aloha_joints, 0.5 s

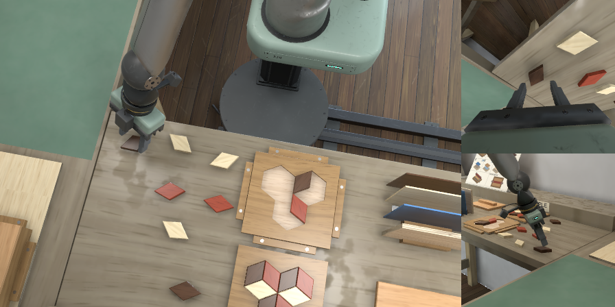R joints 42 22 3 125 9 11 -16, 425 -300 46, 32 -20 -93, 53 85 0, 50. Torso joints 508. Camera 700 -30 990, -28 -6 -96, -19 98 0
[0.729, 0.391, 0.050, 2.182, 0.165, 0.192, -0.283, 0.45, 0.508]

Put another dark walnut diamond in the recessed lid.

[0.719, 0.400, 0.037, 2.179, 0.162, 0.178, -0.275, 0.45, 0.508]
